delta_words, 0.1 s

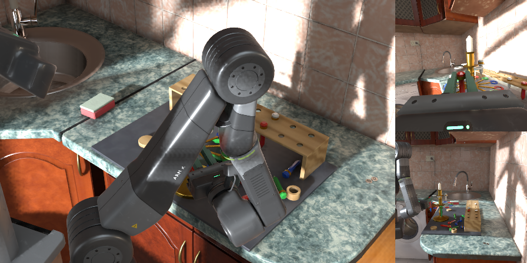R -4 796 992, -42 -18 89, 91 -1 42, 20. Base. Camera 996, 0 60 80, 100 0 0

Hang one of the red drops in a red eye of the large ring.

R down 25 tipaway 0 close 20 B500500500
